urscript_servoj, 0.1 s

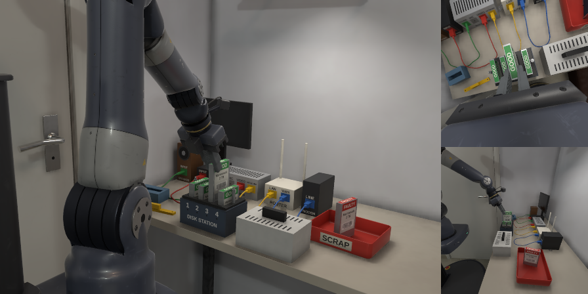R joints -17 12 109 -19 32 33, 478 90 173, 50 -2 -86, -4 -100 0, 15. Torso joints 445. Camera -370 -500 460, 81 54 -23, 56 -83 3
servoj([-0.3003, 0.2063, 1.8974, -0.3246, 0.5585, 0.5796])
rq_move(221)
set_torso([0.445])

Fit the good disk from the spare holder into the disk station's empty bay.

servoj([-0.2997, 0.2439, 1.9287, -0.3643, 0.4938, 0.6245])
rq_move(254)
